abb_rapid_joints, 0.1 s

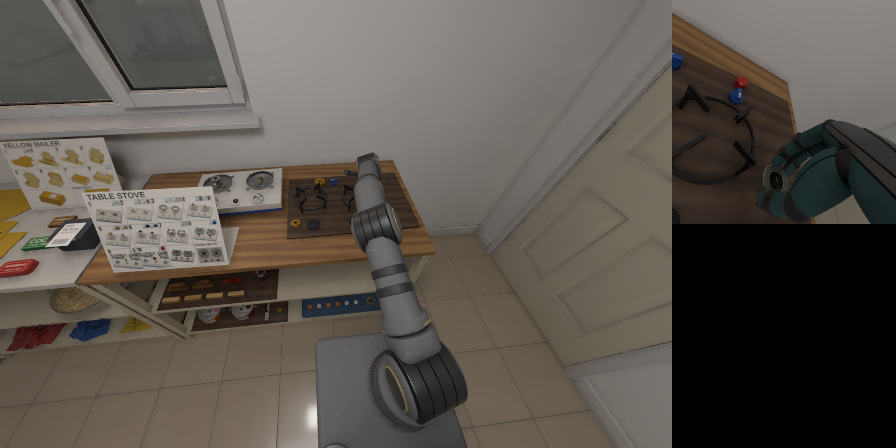R joints -14 61 -32 52 8 42 36, 696 -59 165, 0 0 -100, 81 -59 0, 24, tips 13 20 104, 20 57 105, 5 57 106. Torso joints 585. Base. Head -6 49. Camera 18 152 754, 66 -7 -75, -10 -100 0
MoveAbsJ [-13.9,60.6,-32.5,51.7,7.6,41.6,36.2], vmax, fine, tool0;
g_MoveTo 24.2;
Set_thumb [13.4,19.9,104.4];
Set_index [19.6,56.6,105.1];
Set_middle [5.4,56.9,105.5];
Set_torso [584.9];
Set_base [0.0,0.0,0.0];
Set_head [-5.7,48.8];

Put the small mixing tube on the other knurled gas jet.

MoveAbsJ [-14.3,61.5,-32.7,50.3,7.5,42.5,37.1], vmax, fine, tool0;
g_MoveTo 9.7;
Set_thumb [15.3,44.4,96.2];
Set_index [17.9,43.8,101.4];
Set_middle [5.0,44.4,101.0];
Set_base [0.0,-0.1,0.0];
